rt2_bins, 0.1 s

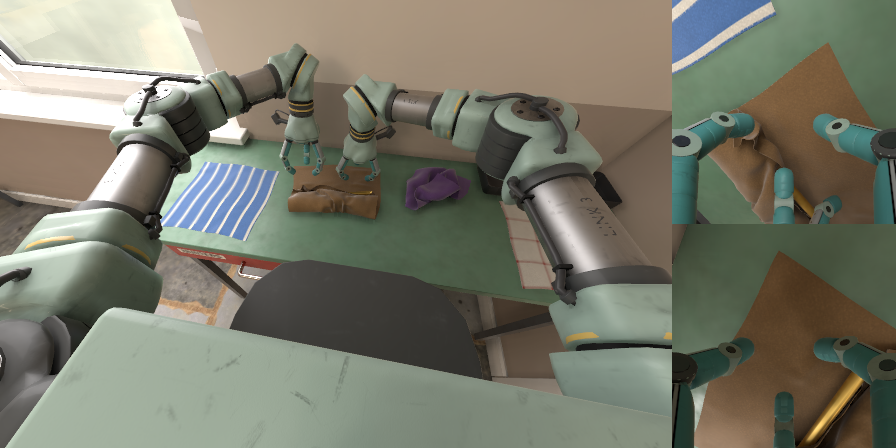R 609 38 774, 19 2 -98, -98 -10 -19, 57, tips 0 -36 147, 31 18 146, -31 18 147. L 577 190 797, -19 1 -98, 97 12 -19, 56, tips 0 36 146, 31 -18 147, -31 -18 146. Base. Head 10 56. Camera 97 13 1249, 55 10 -83, 17 -99 0

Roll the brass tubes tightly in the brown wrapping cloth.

0 132 126 129 128 128 128 152 128 128 128 128 128 128 128 128 128 132 130 128 130 121 129 154 128 128 128 128 128 128 128 128 128 128 128 128 128 128
